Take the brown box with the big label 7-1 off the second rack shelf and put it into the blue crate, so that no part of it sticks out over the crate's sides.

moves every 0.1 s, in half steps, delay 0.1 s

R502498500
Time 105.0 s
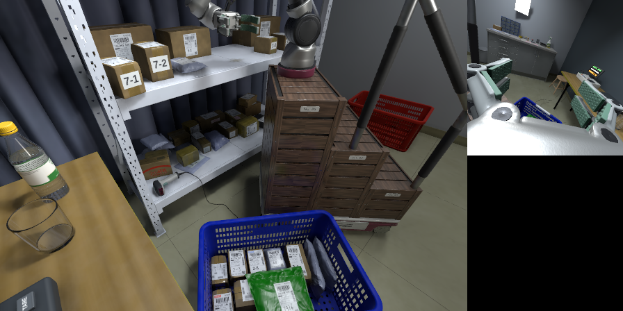C537 R510521459554507416416497446112

R500498500500496502500
R496500500500492506500
R492504498502486510500
R490508498502478512500
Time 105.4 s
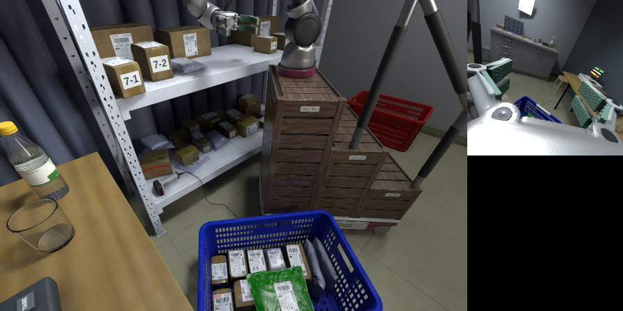C537 R509522459559510420420493441112

R486508498502472514500
R484510500504470516500
R482510500504468518500
R482510498502468520500
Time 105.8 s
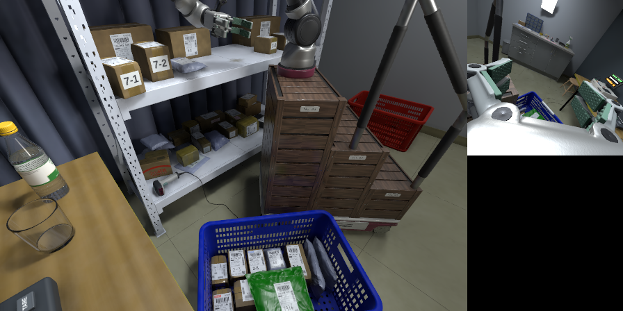C537 R505525459573519435436486424112

R482512498502468518500
R482510500502468518500
R480510500502466518500
R480510498502466518500
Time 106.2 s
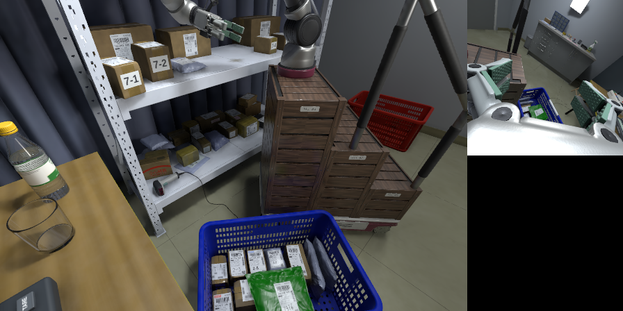C537 R500528458584531455460480411112

R480512498502466516500
R478510498502466516500
R478510498502466516500
R478510500502466516500
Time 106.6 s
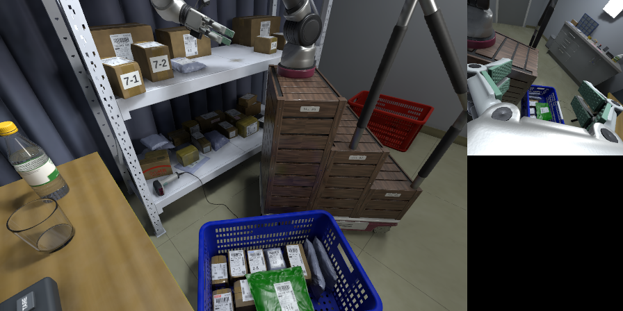C537 R495530458588542478487477403112

R478510500502466514500
R478510498504466514500
R478510498504466514500
R476508498502466514500
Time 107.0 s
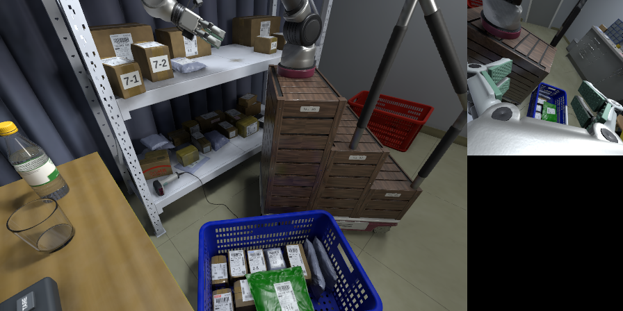C537 R489533457586551502514479403112

R474508498502464514500
R474508498504464514500
R474510496504464512500
R474510496504464512500
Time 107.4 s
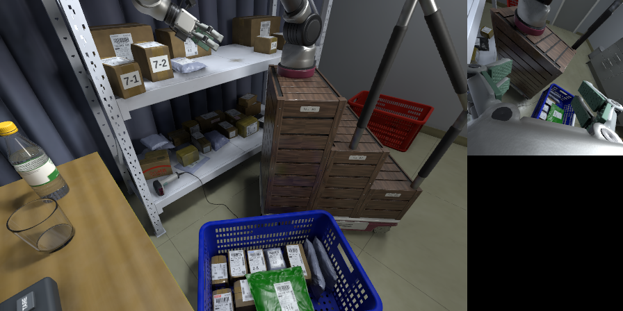C537 R483536456577559525541484410112

R472508496504464512500
R472508496504464510500
R472508496504464510500
R470508496504464510500
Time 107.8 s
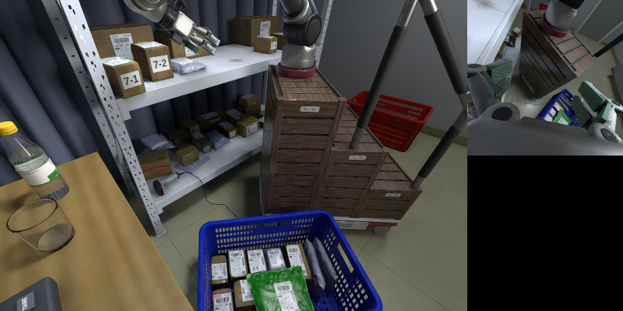C537 R476538455562563546565490425112

R470506496504464510500
R470506496506464508500
R468506493506462508500
R466506493506462508500
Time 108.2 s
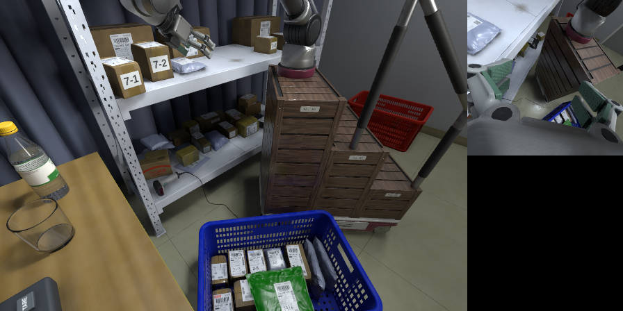C537 R469540453544565563583497445112

R468506493506462508500
R466506493508464508500
R466506491508464506500
R466506491508462506500
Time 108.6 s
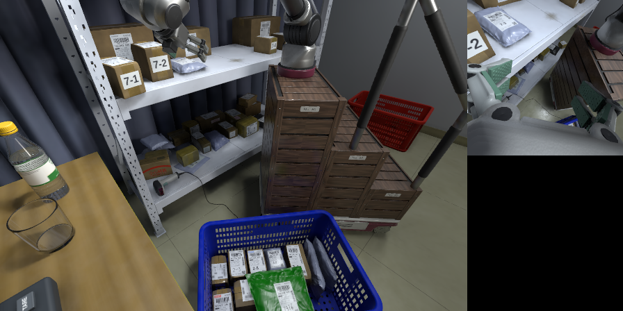C537 R461542451522563575595504470112

R466504491508462506500
R464504491508462506500
R462506491508464506500
R464504489510464504500
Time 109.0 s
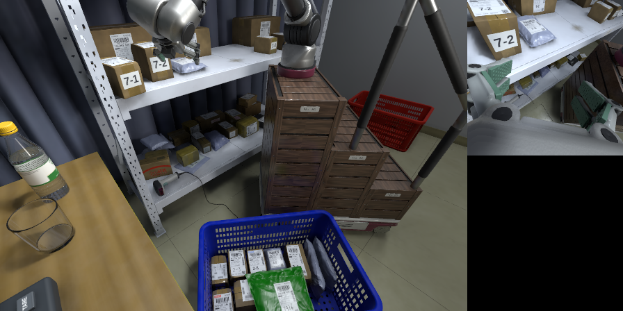C537 R452543448497558581600509497112

R462504489510462504500
R462504489510462504500
R462504489510464504500
R462504487512464504500
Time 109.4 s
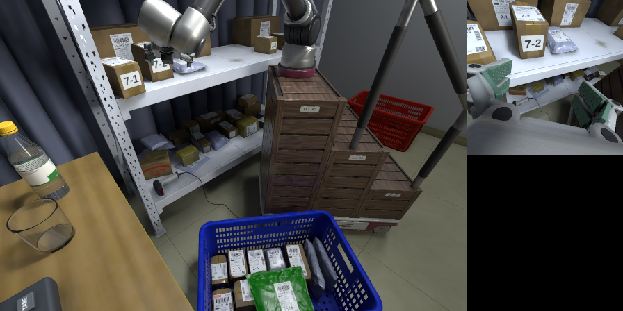C537 R443544445473551582596510525112

R462504487512462504500
R462504487512462502500
R462502487512464502500
R460504487512464502500
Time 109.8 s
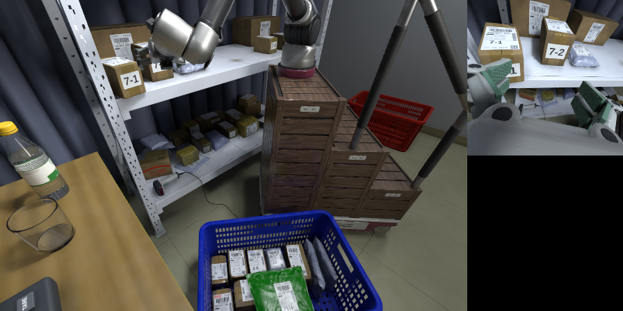C537 R435545441451542576586508551112

R460504487512464502500
R462504487512464502500
R466502487512466502500
R470502490510470502500
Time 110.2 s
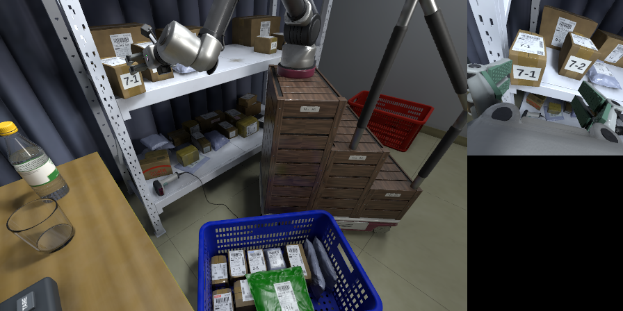C537 R426546437432535564570503572112

R476502494508478502500
R484500498506484500500
R490498500504488500500
hold
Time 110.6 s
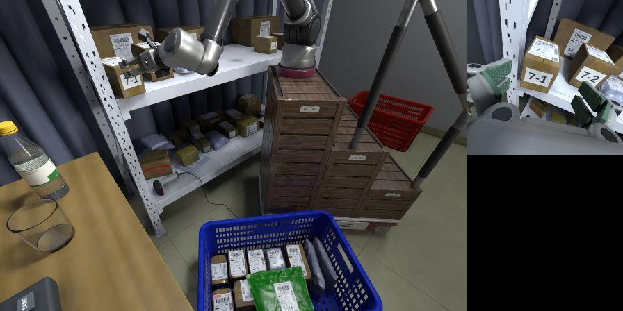C537 R422547436424531557559500580112

R502498502
hold
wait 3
R502492504
hold
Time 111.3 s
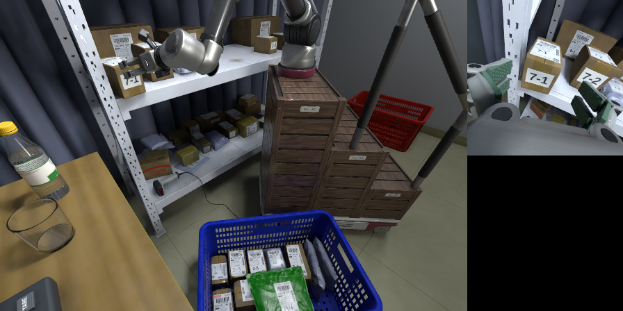C537 R422547436423531556559500581112

R504494504
hold
hold
R492506508504502506500
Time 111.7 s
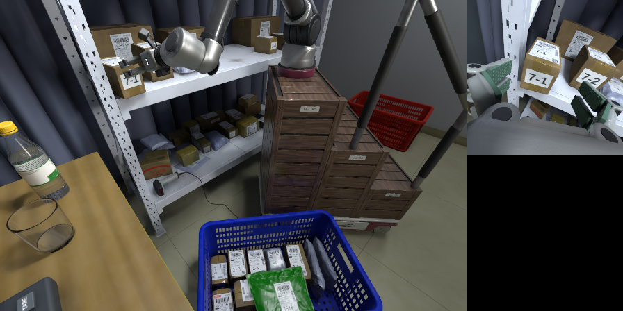C537 R422547436423531556559500581112

R480516514510502514500
R470524522514502518500
R466526525516502520500
R464526529516502520500
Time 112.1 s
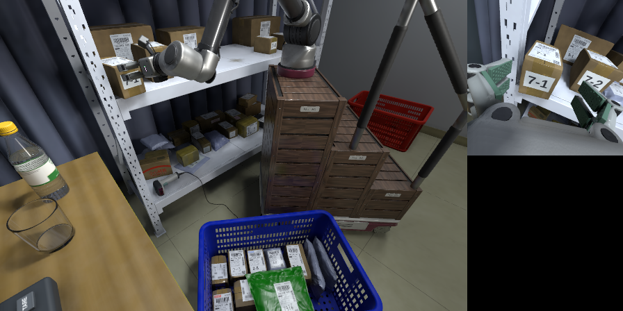C537 R417551439422519559560500580112

R462522529512502516500
R464512529508500510500
R468502527504500506500
R476498524
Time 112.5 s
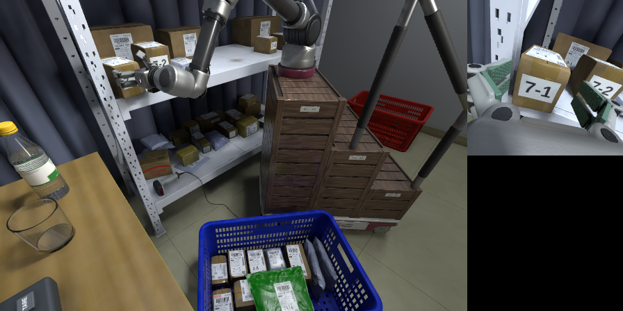C537 R408555445421506561561500579112

R484496518
R490496510
R494496506
hold
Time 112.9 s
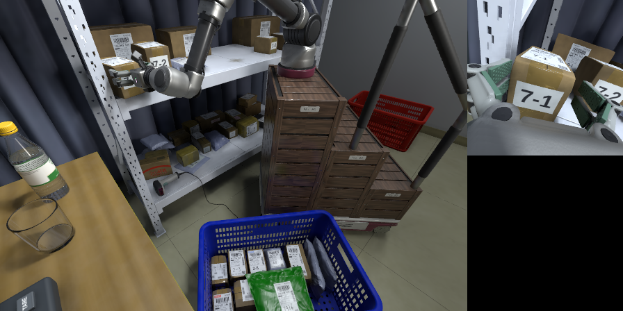C537 R404555448421506561561500579112

hold
R502498502500500500475
hold
R502496502
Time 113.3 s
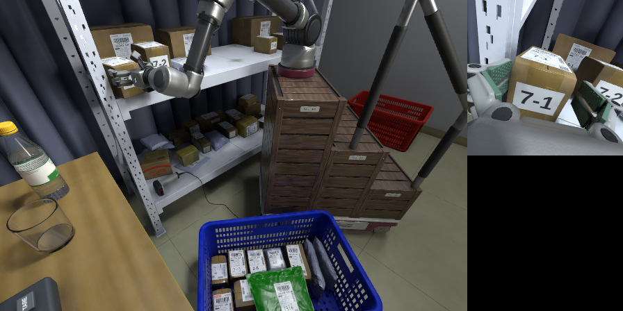C537 R404556448421506561561500579112

hold
hold
hold
hold
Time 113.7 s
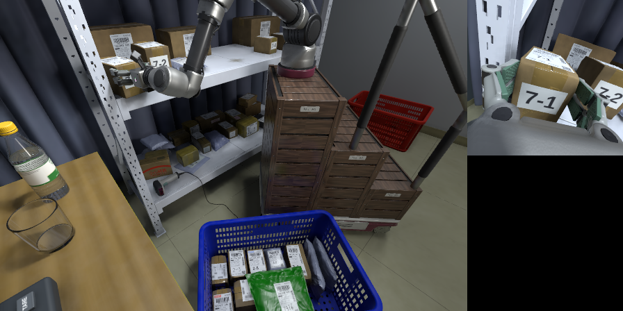C537 R404556448421506561561500579094

R504490504
R504482504500500500490
R510474506
R516472508
R520474508
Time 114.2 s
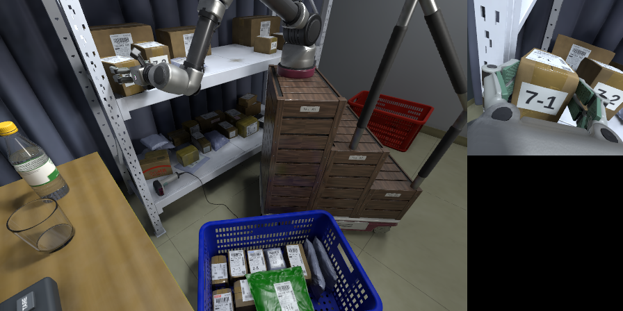C537 R405553449421506561561500579094

R520478508
R514486506
hold
R504494500
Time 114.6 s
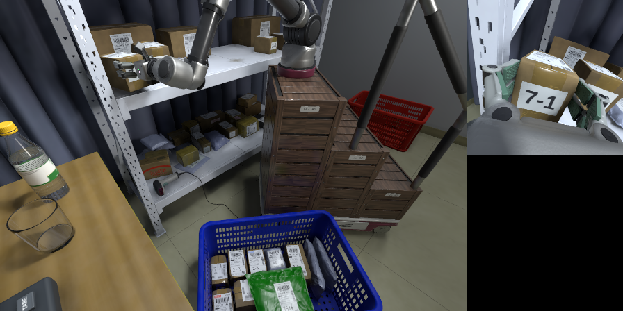C537 R408550450421507561561500579093

hold
R502494502502500504500
hold
hold
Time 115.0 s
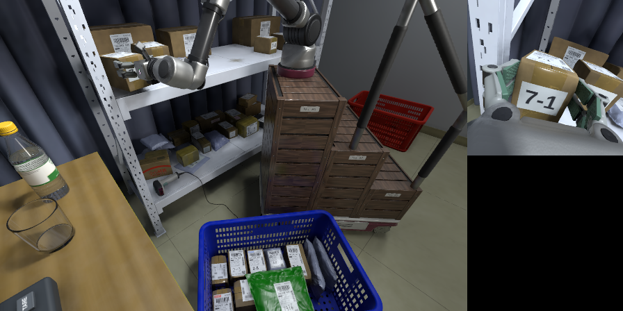C537 R408550450421506561561500579093

hold
R512486494500500500500
R522476488498502498500
R534466483494502496500
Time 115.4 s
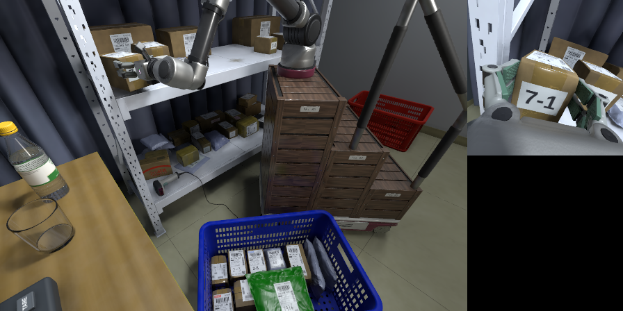C537 R410549449421507561561500579093

R542460479492504494500
R552448473490506492500
R563444467488506490500
R575442461484504488500
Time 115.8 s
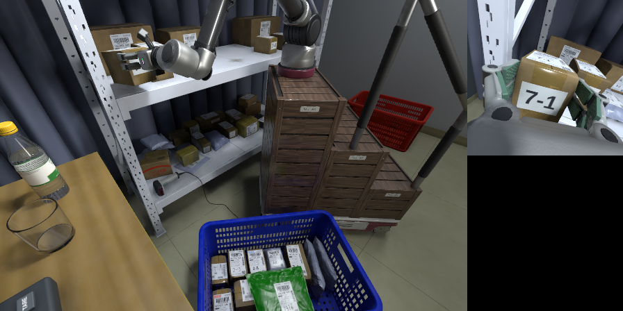C537 R419540444424517563564501577093

R581446457482504486500
R585458459480506486500
R587476459478506484500
R589494459476506482500
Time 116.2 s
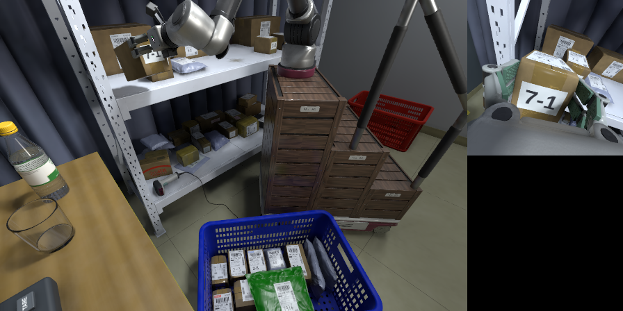C537 R437531435430535562567504574093

R591510459474508482500
R591526459474508482500
R589542459474508482500
R587552461474508484500
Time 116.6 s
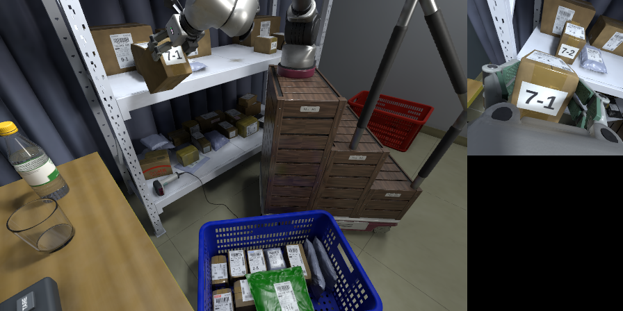C537 R456536426440557556572508569093

R583558463476510484500
R579564465478510484500
R575570467480508484500
R575572469482508486500
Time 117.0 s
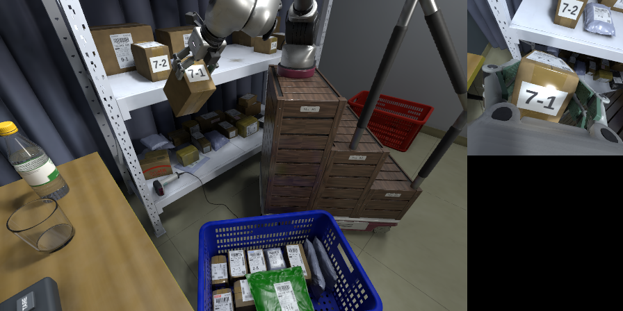C537 R473550418452573548577510563093

R572572471482510488500
R570574473484510488500
R570576473484510488500
R570576473486510490500
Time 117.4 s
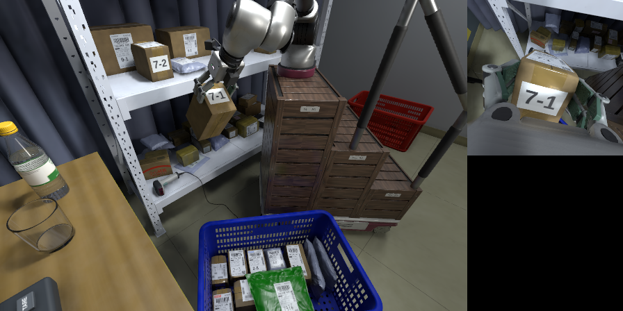C537 R488566411463583541582509556093

R568578473486510492500
R568578473486510492500
R570576475488510490500
R568576475488510492500
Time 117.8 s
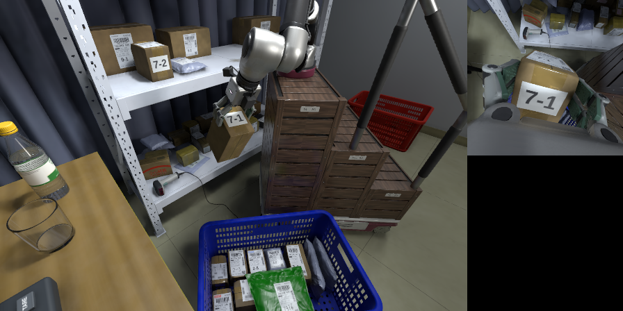C537 R503584405471589534587509549093

R568578473488510492500
R566578475488510492500
R566578475488510494500
R566578477488510494500
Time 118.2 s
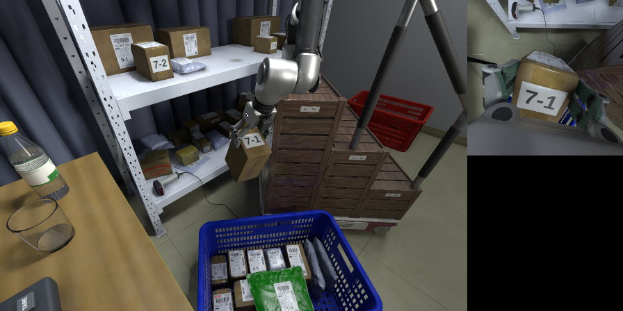C537 R517601399479594528591508542093

R568578477488510492500
R566580477488510492500
R566580479488510494500
R566580479488510494500
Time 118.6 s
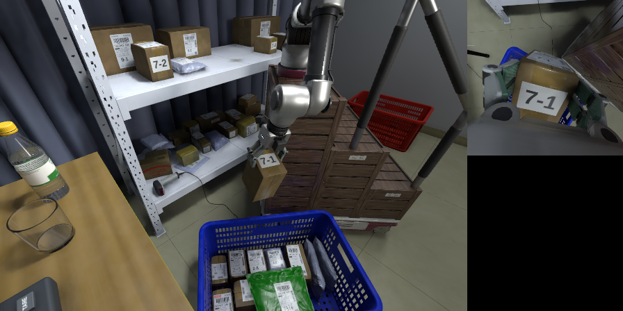C537 R531619394486597521594506534093

R564580479488510494500
R564582481488510494500
R564582481486510494500
R562582483486508494500
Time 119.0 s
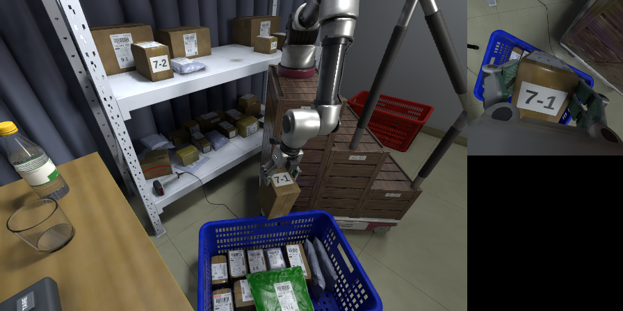C537 R545638389491599514596505527093

R562582487488508494500
R560584487488510494500
R558586489488508496500
R556588493488508496500
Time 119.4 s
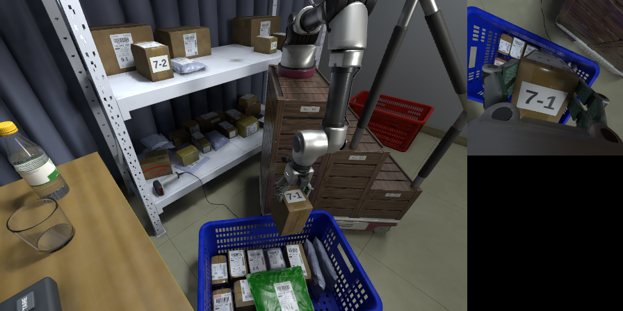C537 R558657386496600505598503520093

R554590497488508496500
R548594501490508496500
R542596505492506498500
R534596511494504498500
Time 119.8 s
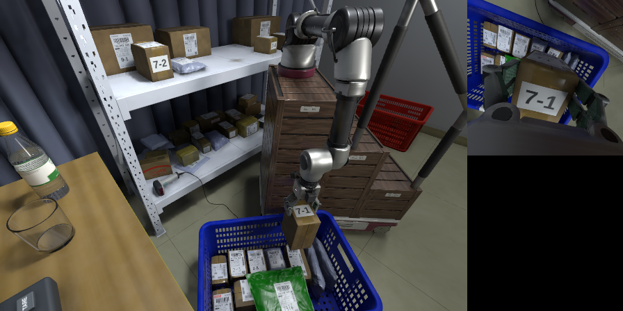C537 R569677385499600498599501514093

R528596514496504498500
R520592516
R514586518500502500500
R508572518500502500500
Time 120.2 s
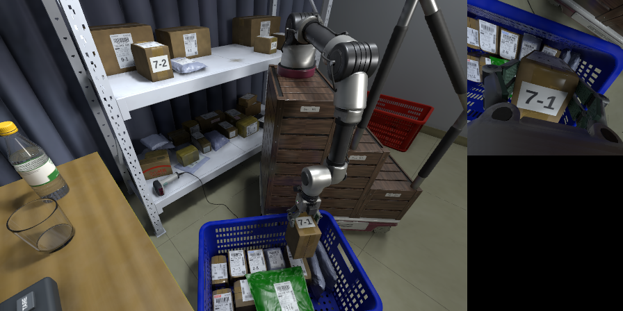C537 R574698387500600497599501512093

R504556516500502500500
R502540514502500500500
R500526512
R500512506
